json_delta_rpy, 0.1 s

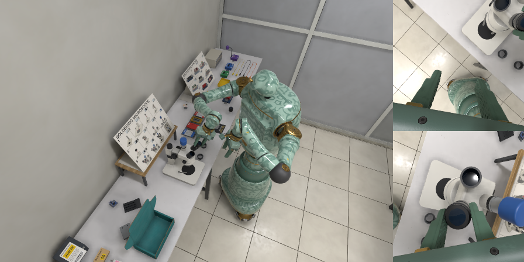R 491 -13 293, 43 -2 -90, 88 -21 42, 35. L 392 139 356, 28 -8 -96, -31 -95 -1, 54. Base. Camera 880 819 1443, -27 -61 -75, -92 40 1

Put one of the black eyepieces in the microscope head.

{"right": {"position": {"x": 1.3, "y": -1.8, "z": -4.2}, "grip": 0.23}}
